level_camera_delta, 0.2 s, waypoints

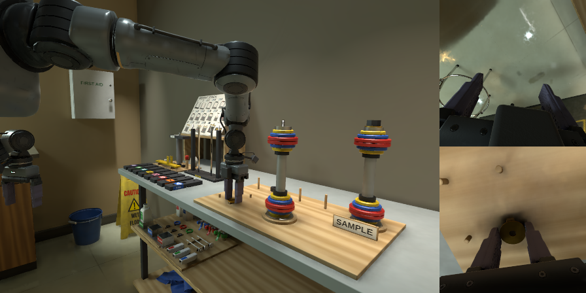R 52 277 823, 0 100 0, 65 0 -76, 40. L -657 287 781, 0 100 0, 99 0 -16, 94. Base. Camera 309, 0 12 99, 100 -1 0

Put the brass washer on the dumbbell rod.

R500500500500500500490 L500500500 B500500500
